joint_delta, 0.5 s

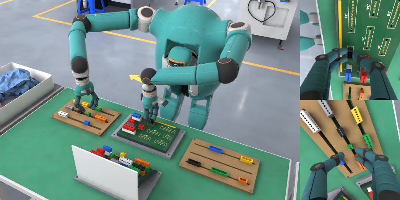R joints 79 73 -74 95 92 -79 -113, 480 -324 69, -5 0 -100, -89 46 4, 26, tips 0 -23 145, 12 21 147, -12 21 146. L joints 98 29 -87 92 -88 77 83, 409 -26 61, -7 1 -100, 100 0 -7, 9, tips 0 13 145, 12 -14 147, -12 -13 147. Torso joints 467. Base. Camera 1302 399 880, -73 -35 -58, -44 90 2

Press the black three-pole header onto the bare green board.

R485491495492488516512500t500499500i500500500m500500500 L499500500500499499500491t500483493i500512495m500513495 B500500500
